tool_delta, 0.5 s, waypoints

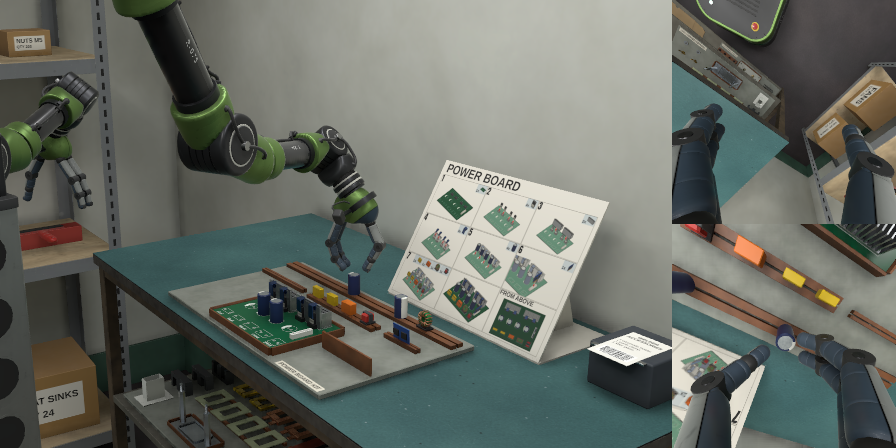R 38 570 1684, 0 100 -1, -92 0 38, 30, tips 0 -24 145, 12 22 146, -12 23 147. L -603 479 1854, 0 100 0, -94 0 35, 126, tips 0 75 145, 12 -74 147, -12 -74 147. Base. Camera 654, 0 28 96, 100 0 0

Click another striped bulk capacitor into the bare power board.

R500501526500499496501t500500500i500499500m500500500 L500500500 B500500500
